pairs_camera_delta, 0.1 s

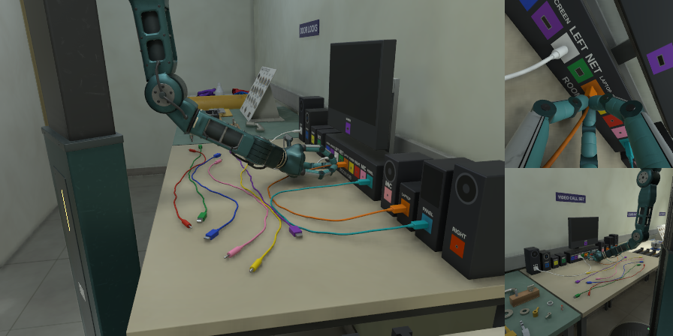R 226 -9 1051, 98 10 17, 19 -20 -96, 1, tips 0 -9 151, 7 4 150, -8 5 151. Base. Camera 1210, -3 -95 -30

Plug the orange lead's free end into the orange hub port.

position x=+4 y=-2 z=+1 rotation rx=+0.0 ry=+0.1 rz=-0.3 grip=-1 thumb thumb_x=+0 thumb_y=+11 thumb_z=-6 index index_x=-13 index_y=-8 index_z=-8 middle middle_x=+15 middle_y=-9 middle_z=-9 | base forward=+0 left=+0 turn_left=+0.0
